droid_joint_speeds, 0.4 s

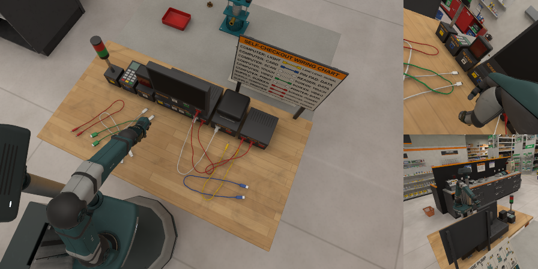R joints -88 16 114 13 -4, 68 537 957, 4 -1 -100, -1 100 -1, 18, tips 15 24 124, 15 70 125, 7 43 74. Torso joints 570. Base. Camera 437 181 2088, -9 34 -94, 97 25 0

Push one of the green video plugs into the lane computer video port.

[0.00, 0.00, 0.00, 0.00, 0.00, 0.81, 0.000, 0.000, 0.000, 0.000, 0.000, 0.000, 0.000, 0.000, 0.000, 0.000, 0.001, 0.000, 0.562]
